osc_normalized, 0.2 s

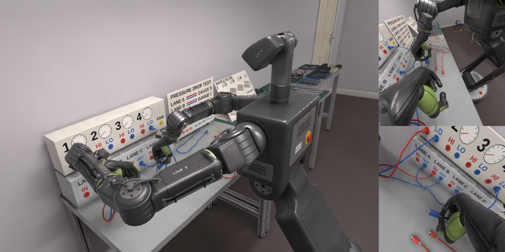R 429 187 136, -17 10 -98, 98 14 -15, 0, tips 17 37 106, 19 53 108, 7 45 63, -10 43 56, -22 42 51. L 358 390 174, -45 -8 -89, -17 98 0, 5, tips 18 -33 106, 18 -62 108, 6 -44 74, -10 -40 66, -22 -39 59. Base. Camera -299 785 738, 62 -66 -42, -75 -66 -6

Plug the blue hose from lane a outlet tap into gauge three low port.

[0.092, -0.025, 0.106, 0.092, 0.151, -0.363, 1.00, 0.000, 0.000, 0.000, 0.000, 0.000, 0.000, 0.000, 0.000, 0.000, 0.000, 0.000, 0.000, 0.000, 0.000, 0.000, 0.000, 0.000, 0.000, 0.000, 0.000, 0.000, 0.90, 0.000, 0.000, 0.000, 0.000, 0.000, 0.000, 0.000, 0.000, 0.000, 0.000, 0.000, 0.000, 0.000, 0.000, 0.000, 0.000, 0.000, 0.000]
